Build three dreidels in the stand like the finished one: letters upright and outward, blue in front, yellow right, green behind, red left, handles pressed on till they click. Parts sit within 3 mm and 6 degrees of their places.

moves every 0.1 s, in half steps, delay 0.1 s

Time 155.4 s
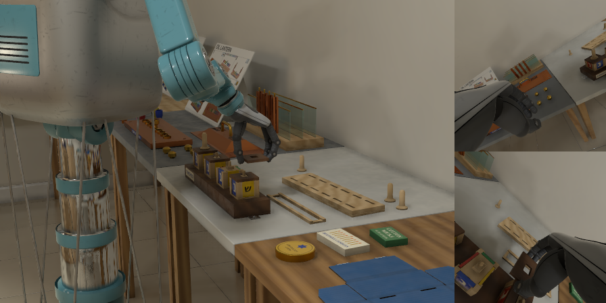C513 R512603687501600500594499534049t515513624i521577625m504577626e482541604 L408579797512599491415505448013t515467624i521440626m504439625e313514775

R439504558502502501500e459548553
R458518539
R476528521
R491528509
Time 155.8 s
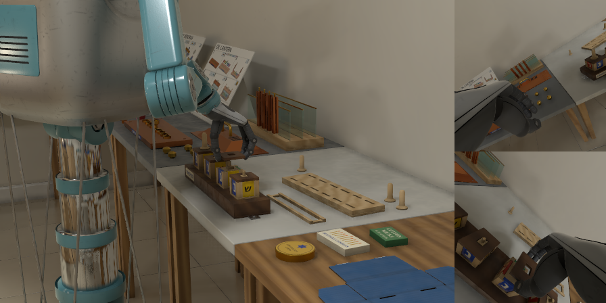C513 R500605698500600500594500533049t515513624i521577625m504577626e473552616 L408578797512599491415505448013t515467624i521440626m504439625e313514775

R497522501
hold
R500504500
hold
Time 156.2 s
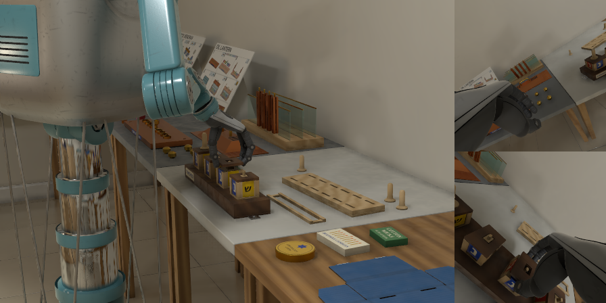C513 R500608699500600500594500533049t515513624i521577625m504577626e471553617 L408578797512599491415505448013t515467624i521440626m504439625e313514775

R500500500
hold
R502504501498500499500
R502508501
R502510501
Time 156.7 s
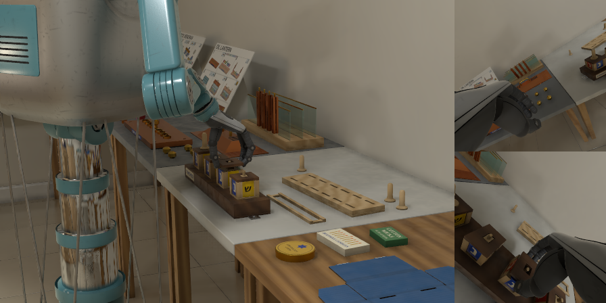C513 R500609699500600500594500533049t515513624i521577625m504577626e471553617 L408578797512599491415505448013t515467624i521440626m504439625e313514775

R500510500
R500510500
R500510500
hold
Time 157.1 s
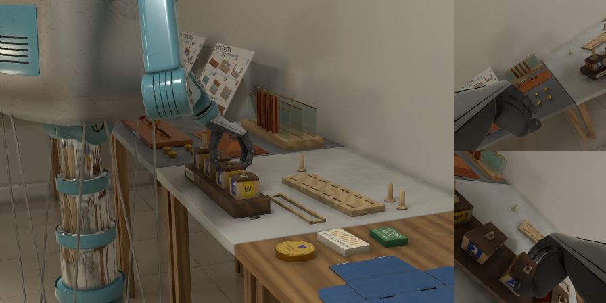C513 R500611699500600500594500533049t515513624i521577625m504577626e471553618 L408578797512599491415505448013t515467624i521440626m504439625e313514775

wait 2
Rt500507499i500496499m500497499
Rt500501500i500499500m500499500
Rt500499500i500501500m500501500
R500500500500502500500t500499500i500502500m500502500
Rt500498500i500503500m500503500
R500496500t500498500i500503500m500503500
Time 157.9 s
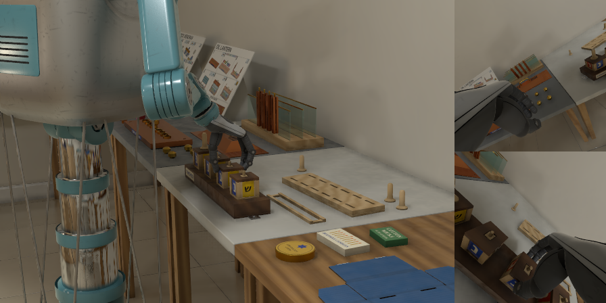C513 R500612699500600500595500533053t515511624i521579625m504579626e471554618 L408578797512599491415505448013t515467624i521440626m504439625e313514775

R500484500t500492500i500509500m500509500
R500470500i500510500m500510500
R500462500t500495500
R500462500
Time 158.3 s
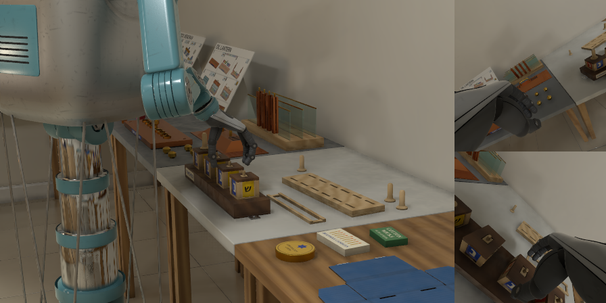C513 R500607699500600500595500532069t515504624i521588625m504588626e471553618 L408578797512599491415505448013t515467624i521440626m504439625e313514775

R500476500e508496497
hold
hold
hold
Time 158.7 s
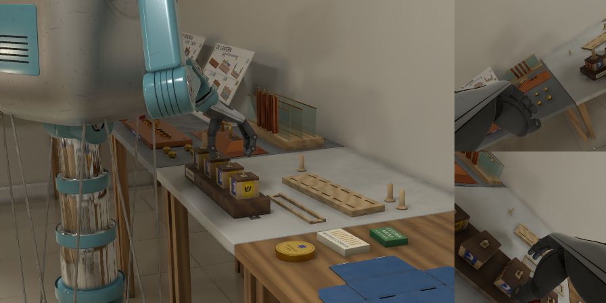C513 R500603699500600500595500533072t515503624i521590625m504590626e472553617 L408578797512599491415505448013t515467624i521440626m504439625e313513775

hold
R508502511500496500500t500506500i500494500m500494500
R517504524500494500500t500512500i500489500m500489500
R535508545500488500500t500512500i500488500m500488500
R552512565500482500500t500511500i500488500m500488500
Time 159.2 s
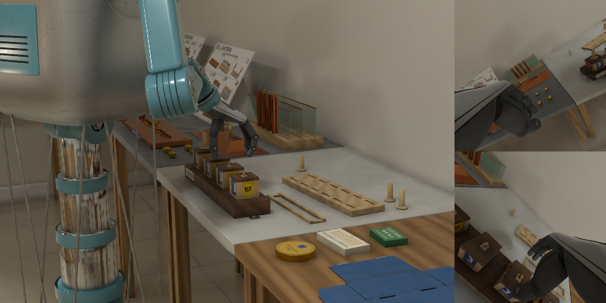C513 R502604701500600500594500535062t515508624i521585625m504585626e473554619 L408578797512599491415505448013t515467624i521440626m504439625e313514775

R570516587500478500500t500510500i500490500m500494500
R580518602500474500500t500508500i500495500m500494500e574514583
R586518609500472500500t500502500i500496500m500496500e578506589
R587518607502472501500t500503500e573496591
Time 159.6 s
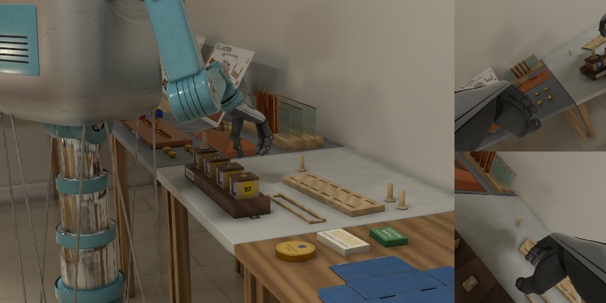C513 R515607719500600499587500549037t515521624i521572625m504574626e485557634 L408578797512599491415505448013t515467624i521440626m504439625e313514775

R586518609502472501500t500502499i500496499m500498499
R586518609502472501500t500501500i500499500
R582518607502472501500t500501500
R579518601503472499500
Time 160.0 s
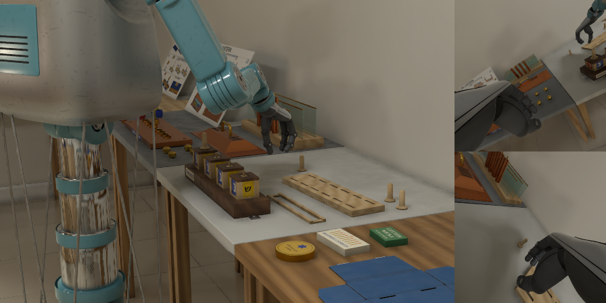C513 R533611741500600499576501565032t515523624i521569625m504570625e499556654 L408578797512599491415505448013t515467624i521440626m504439625e313514775

R565516583503478499500
R549514563503484499500
R527514539500490500500
R515516519501494498500
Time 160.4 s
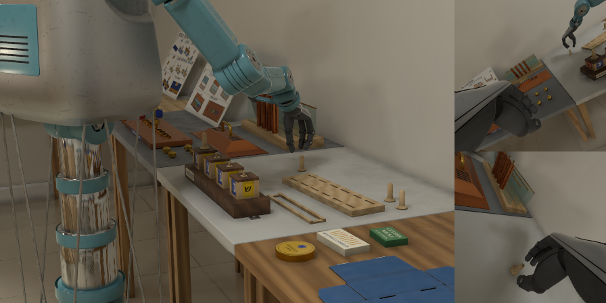C513 R547614759500600500564500577032t515523624i521570625m504570625e506548675 L408578797512599491415505448013t515467624i521440626m504439625e313514775

R506512505
hold
hold
R497516501t500502500i500497500m500498500
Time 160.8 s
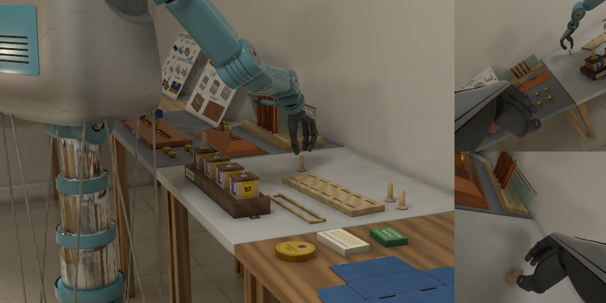C513 R550617762501600500562500578032t515523624i521570625m504570625e507547679 L408578797512599491415505448013t515467624i521440626m504439625e313514775

R498530499499500502500t500505500i500495500m500496500
R498536499i500495500
R500536500t500504500i500495500m500496500
R498532499t500504500i500495500m500496500
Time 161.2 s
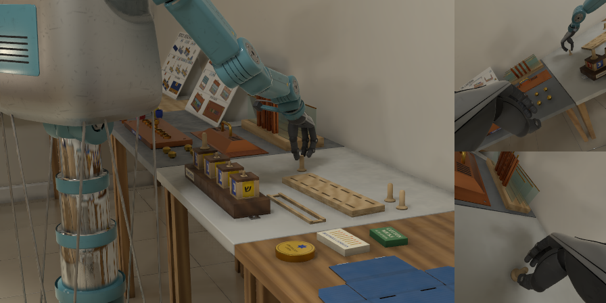C513 R549622761500600500562501578025t515527624i521566625m504567625e505546682 L408578797512599491415505448013t515467624i521440626m504439625e313514775

R500522500t500504500i500495500m500496500
R500510500t500504500i500494500m500496500
Rt499504500i500494500m500496500
Rt499504500i500494500m500496500
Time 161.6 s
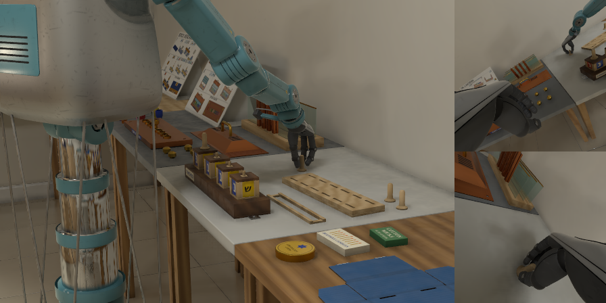C513 R549626762500600500562501578015t516531624i521560626m504563625e504546685 L408578797512599491415505448013t515467624i521440626m504439625e313514775

Rt500504500i500494500m500496500
Rt500504500i500494499m500496500
Rt500505500m500496500
Rt500503499m500499500
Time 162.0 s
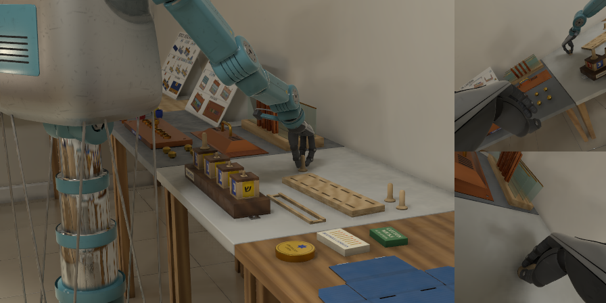C513 R549626761500600500562500578006t515535625i521553626m504559625e504546685 L408578797512599491415505448013t515467624i521440626m504439625e313514775

R498500499t501509497i499495498m500498499
R495488497502502501500t501514494i499492496m500496497
R488476492502504501500t501514495i499492497m501495497
R470470480500510500500i499492497m501493497
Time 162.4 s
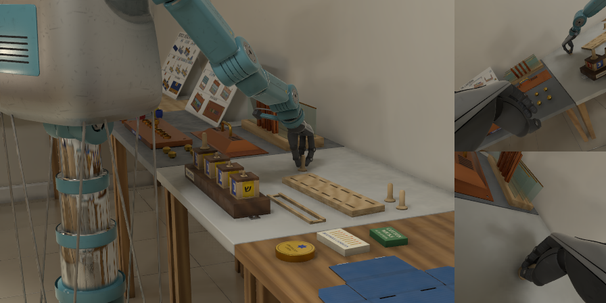C513 R549626761500600500563500578001t516538624i521549624m504559626e504547684 L408579797512599491415505448013t515467624i521440626m504439625e313514775

R448472466500518500500
R423466449501526498500
R407460437501532498500e448544413
R396454431501536498500e438538419
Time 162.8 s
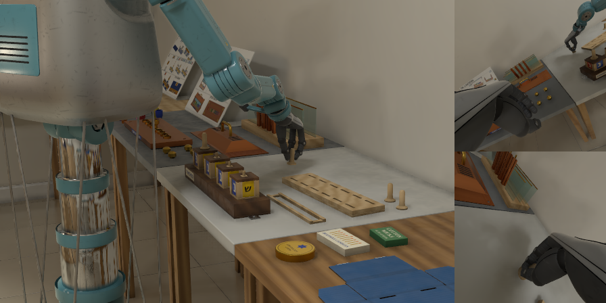C513 R538619754500600501571500570000t515539624i520548624m504559625e499554669 L408578797512599491415505448013t515467624i521440626m504439625e313514775

R392452429501538498500
R391452428501538498500
R391454428498538499500
R394456430498538499500e416514462
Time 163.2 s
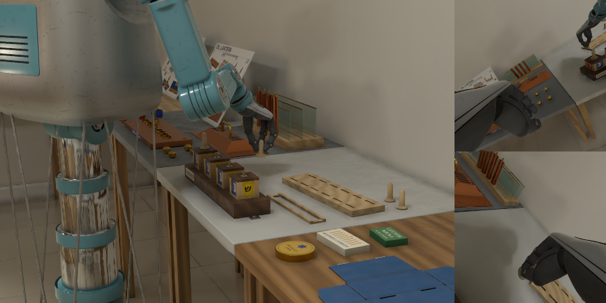C513 R517609740502600502587497549000t515538624i520548624m504559625e484561653 L408578797512599491415505448013t515467624i521440626m504439625e313514775

R400458436498534499500e437506470
R416464448498528499500e462502478
R435474460498522499500e469502486
R461492476497514501500
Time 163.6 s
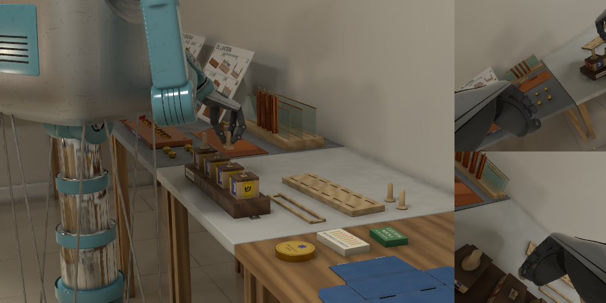C513 R497600726503600502596496526000t515538624i520548624m504559625e471563646 L408578797512599491415505448013t515467624i521440626m504439625e313514775

R479508489499506502500
R493510496
R496504498
R500500500498500499500
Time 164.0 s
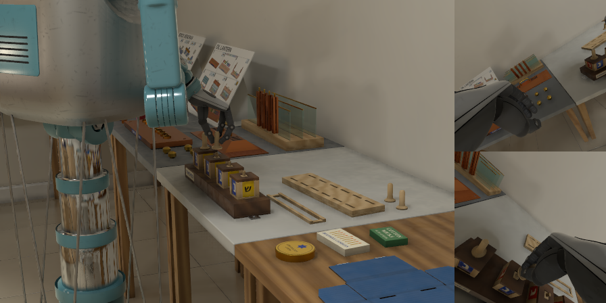C513 R491600723503600501598497520000t515538624i520548624m504559625e467563644 L408578797512599491415505448013t515467624i521440626m504439625e313514775

hold
hold
R499504502498500499500
R499506506493500496500
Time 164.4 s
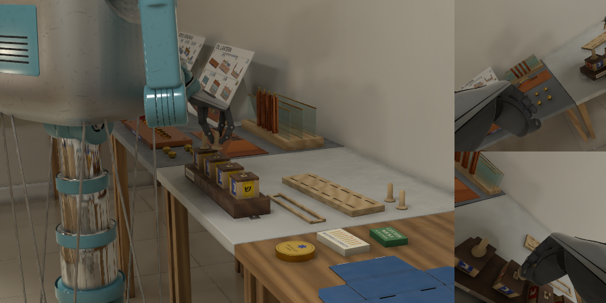C513 R491599723504600501598496520000t515538624i520548624m504559625e467563645 L408578797512599491415505448013t515467624i521440626m504439625e313514775

R497508510488500496500i500492497m500492496
R498508508
R499508502498500499500
R501508498
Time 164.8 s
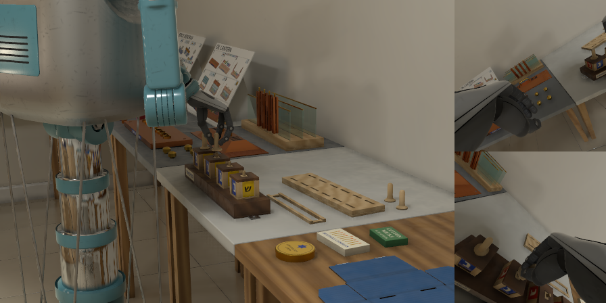C513 R491601724506600495598495520000t515538624i520548624m504558625e467564648 L408579797512599491415505448013t515467624i521440626m504439625e313514775

R501510498
R500510500
R500510500
R500510500
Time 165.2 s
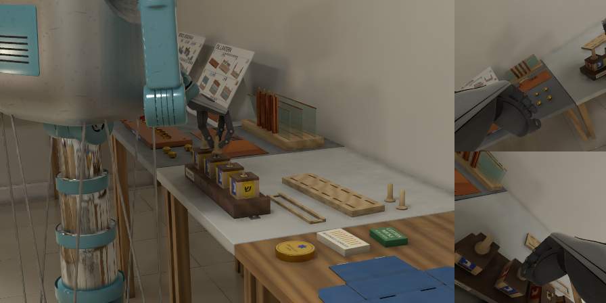C513 R491603724506600495598495520000t515538624i521548624m503558625e467564648 L408578797512599491415505448013t515467624i521440626m504439625e313514775

R500508500
R500504500
hold
hold
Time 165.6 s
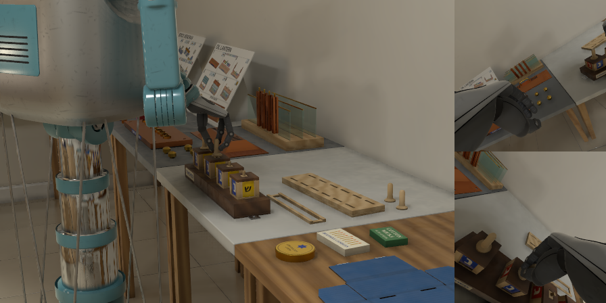C513 R491605724506600495598495520000t515538624i521548624m503558625e466564648 L408578797512599491415505448013t515467624i521440626m504439625e313514775

R500502500
R500504500
R500508500
R500510500
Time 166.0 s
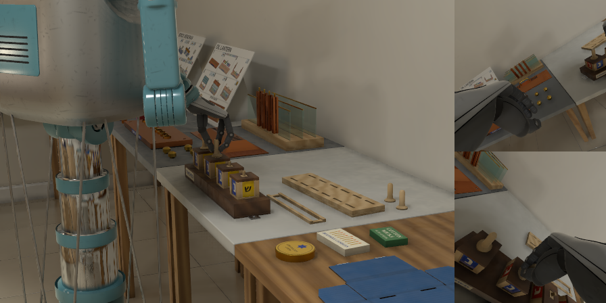C513 R491605724506600495598495520000t515538624i521547624m503558625e466564647 L408578797512599491415505448013t515467624i521440626m504439625e313514775

R500512500
R500514500
R500514500
R498516499t501513495
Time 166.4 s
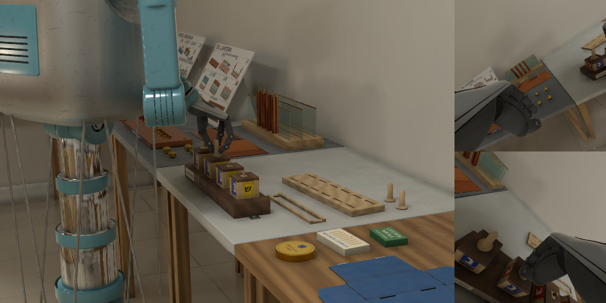C513 R491606724506600495598495520000t516539624i520545623m503557624e466564647 L408578797512599491415505448013t515467624i521440626m504439625e313514775

R498518499t501514495m501494498
hold
hold
hold
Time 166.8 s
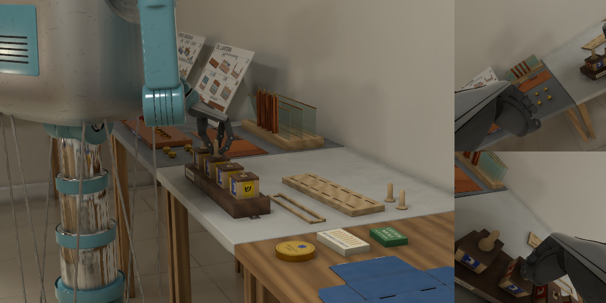C513 R491607724506600496598495520000t515539623i521547624m504558624e466564648 L408578797512599491415506448013t515467624i521440626m504439625e313514775

R499514497
R500518496
R500522496
R501528494m500494498
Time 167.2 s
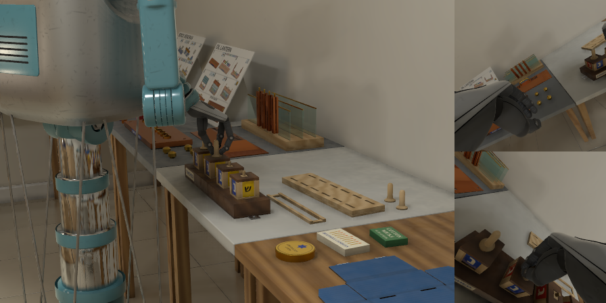C513 R491607725506600496598495520000t514539623i521547624m504559625e466564648 L408578797512599491415506448013t515467624i521440626m504439625e313514775

R502500501500500500500
hold
R502502501
hold
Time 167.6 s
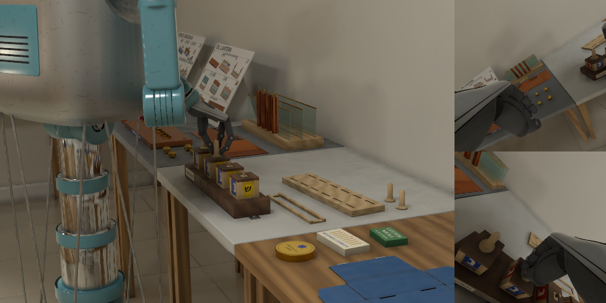C513 R491607725506600496598495520000t514539623i521547624m503558625e466564648 L408579797512599491415505448013t515467624i521440626m504439625e313514775

Rm501494498
hold
Rt502512496m501495498
Rt501505498i500497499m500498499
R501500498500502500500t500499500i500501500m499500500
Ri500501500m499501500
Rt500499500i500502500m500502500
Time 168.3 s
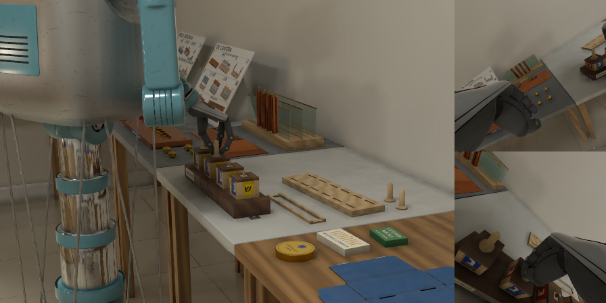C513 R491607725506600496598495520000t514539623i521548625m504558625e466564648 L408578797512599491415505448013t515467624i521440626m504439625e313514775

R500500500t500498500i500502500m500503500
Rt500496500i500504500m500504500
R500486500t500488500i500516501m500509500
R500470500t501485500i500520501m500511499
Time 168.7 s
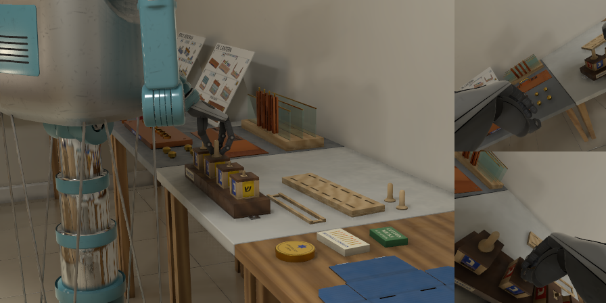C513 R491607725506600496598495519005t514536624i521550624m503561626e466564648 L408578797512599491415505448013t515467624i521440626m504439625e313514775

R502448501t501489501i500516501m501507500
R507430499t501495501i500508500
R522440491
R545472483e531496489
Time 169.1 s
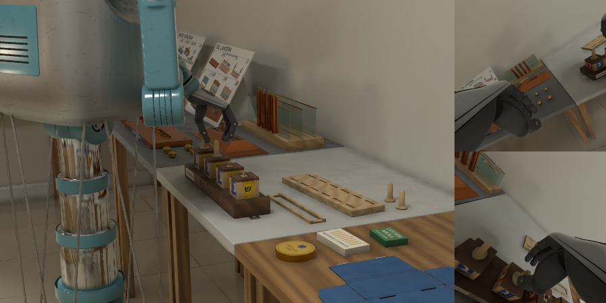C513 R491597725506600497598495519032t515523624i521569626m504571625e466564649 L408578797512599491415505448013t515467624i521440626m504439625e313514775

R573500472499500502500e546492472
R597516464501500503500e554488460
R613526459e559484451
R622528455502500501500e559478451
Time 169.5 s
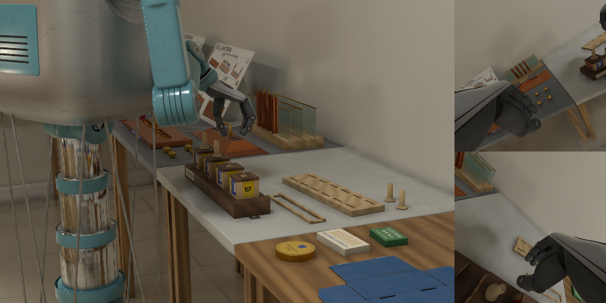C513 R505595719505600496598496520032t515523625i521570625m504571625e474562644 L408578797512599491415505448013t515467624i521440626m504439625e313514775

R626528452502500501500e558474453
R624528451502500501500e557472459
R624528451502500501500e556470466
R626526452502500501500e554470474
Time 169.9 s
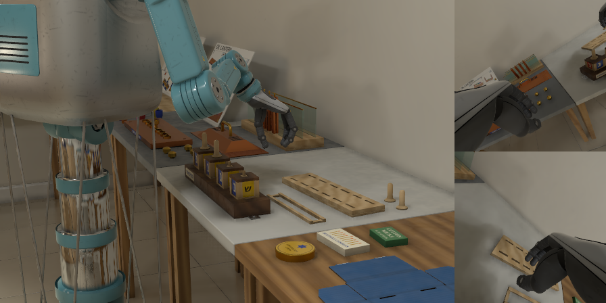C513 R531601709504600497598497520032t515523625i521570625m504571625e487557635 L408578797512599491415506448013t515467624i521440626m504439625e313514775

R627526453502500501500e553470484
R625526454502500501500e551472492
R625526454502500501500e551472501
R626528452502500501500e553472511
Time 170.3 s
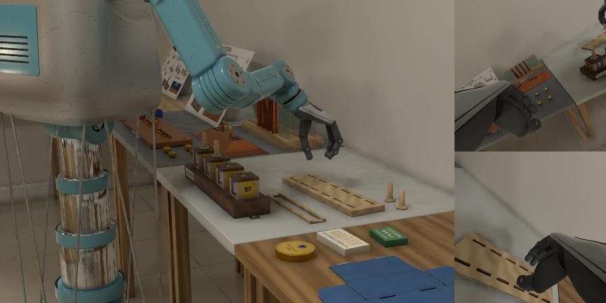C513 R558607700502600498598498520032t515523625i521570625m504571625e498551631 L408578797512599491415505448013t515467624i521440626m504439625e313513775

R623528453502500501500
R617526456502500501500
R598522462502500501500
R576518469
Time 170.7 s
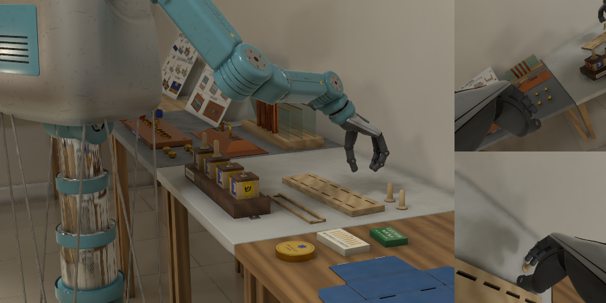C513 R584612690500600499598500520032t515523625i521570625m504571625e509545635 L408578797512599491415505448013t515467624i521440626m504439625e313514775

R548518482
R524520492
R508516497
hold
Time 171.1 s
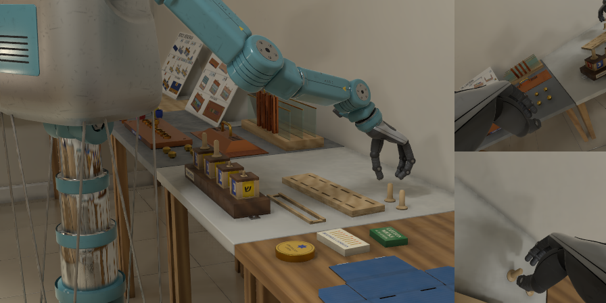C513 R595616685500600500598500520032t515523625i521570625m504571625e515543642 L408578797512599491415505448013t515467624i521440626m504439625e313514775

hold
R500514504t500502500i500499500m500498500
R499528506t500506500i500495500m500495500
R498536504t500506500m500495500
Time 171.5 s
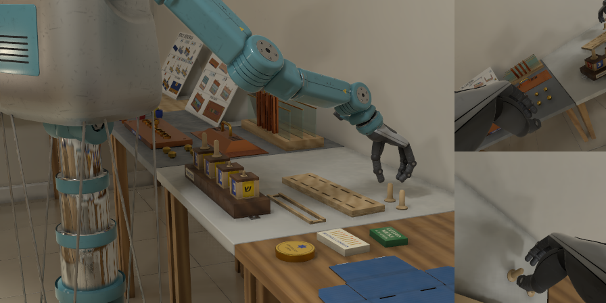C513 R596618685500600500598500520032t515523625i521570625m504570625e515543644 L408578797512599491415506448013t515467624i521440626m504439625e313514775

R499538502t500506500i500495500m500495500
R500530500500500500500t500505500i500495500m500494500
R500522500t500505500i500495500m500495500
Rt500505500i500495500m500494500
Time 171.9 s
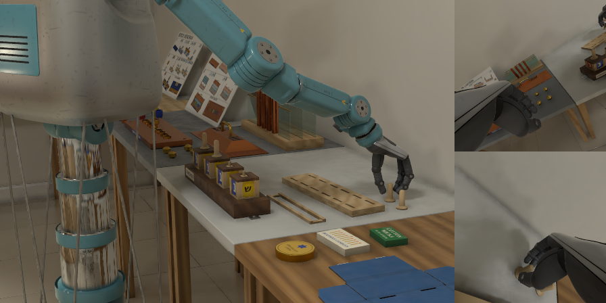C513 R595625686500600500598500520019t515530625i521564625m504564626e515544650 L408578797512599491415505448013t515467624i521440626m504439625e313514775

R500504500t500505500i500495500m500494500
Rt500505500i500495500m500494500
Rt500505500i500494500m500494500
Rt500502499i500499499m500499499
